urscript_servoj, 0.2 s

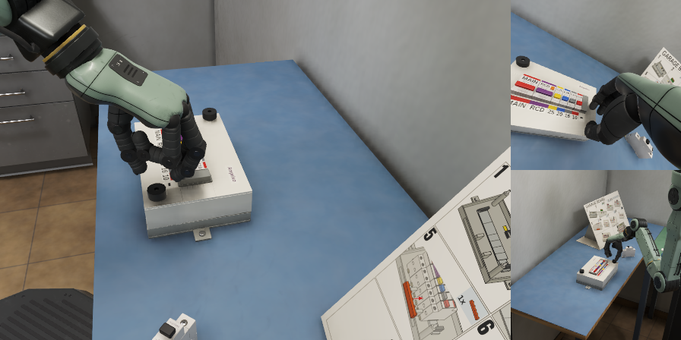R joints 90 -5 126 15 -87 -21, 149 -417 110, 0 0 -100, 42 -91 0, 33, tips 19 30 149, 31 82 150, 8 83 150, -13 49 79. Torso joints 741. Base. Camera -196 -732 451, 71 35 -61, 46 -89 3
servoj([1.5746, -0.0903, 2.2009, 0.2624, -1.5126, -0.3729])
rq_move(181)
set_thumb([0.019, 0.030, 0.149])
set_index([0.031, 0.082, 0.150])
set_middle([0.008, 0.083, 0.150])
set_ring([-0.013, 0.049, 0.079])
set_torso([0.741])
set_base([0.000, 0.000, 0.0000])

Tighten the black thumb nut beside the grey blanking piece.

servoj([1.6331, -0.0858, 2.1576, 0.3110, -1.5013, -0.4709])
set_thumb([0.019, 0.029, 0.148])
set_middle([0.008, 0.082, 0.150])
set_ring([-0.013, 0.049, 0.080])
set_base([0.000, 0.000, 0.0002])
